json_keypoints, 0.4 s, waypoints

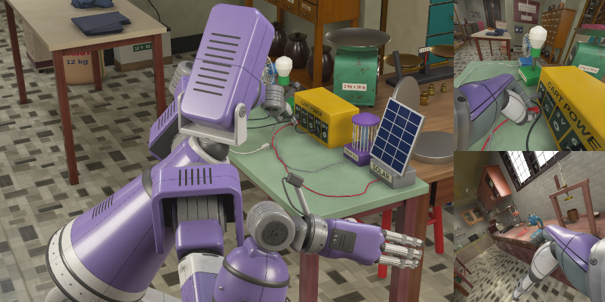R 424 -379 330, 64 60 -49, 73 -68 12, 96, tips 15 -12 123, 21 106 124, 4 106 125, -13 107 122. L 415 765 51, 57 24 -78, 39 -92 0, 1, tips 15 -35 124, 16 -57 125, 6 -45 63, -10 -43 56. Base. Camera 118 -1437 1030, 3 90 -44, 100 -5 -3
{"right": {"points": [347.8, -450.0, 388.8, 382.3, -339.2, 323.1, 466.4, -417.8, 337.3], "thumb": [14.9, -12.0, 123.1], "index": [21.1, 105.6, 124.2], "middle": [3.9, 106.3, 125.3], "ring": [-12.6, 106.7, 121.6]}, "left": {"points": [346.4, 736.1, 144.8, 419.5, 754.9, 50.9, 411.2, 774.6, 50.8], "thumb": [14.7, -34.6, 124.3], "index": [16.0, -56.8, 125.3], "middle": [6.3, -45.2, 62.7], "ring": [-10.0, -42.7, 55.8]}, "base": [0.0, 0.0, 0.000]}

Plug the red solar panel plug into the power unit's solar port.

{"right": {"points": [347.8, -450.0, 388.9, 382.3, -339.2, 323.1, 466.5, -417.8, 337.3]}, "left": {"points": [354.3, 740.4, 145.3, 426.1, 759.2, 50.4, 418.5, 777.7, 50.5], "thumb": [16.9, -52.0, 118.5], "index": [18.8, -40.7, 118.9], "ring": [-10.0, -42.7, 55.7]}}
